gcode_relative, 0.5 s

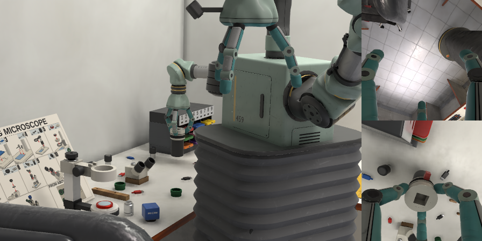R -88 -719 130, 0 0 -100, -29 96 0, 50, tips 0 -34 145, 28 16 145, -28 16 145. L 426 417 507, -1 1 -100, 0 -100 -1, 142, tips 0 82 147, 71 -41 147, -71 -41 147. Base. Camera 998 1191 638, -49 -85 -21, -87 50 2

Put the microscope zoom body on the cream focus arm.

T1 G91 G1 X84.6 Y47.5 Z54.5 A0.0 B0.0 C0.0 S35.7
T2 G91 G1 X0.2 Y0.5 Z-0.2
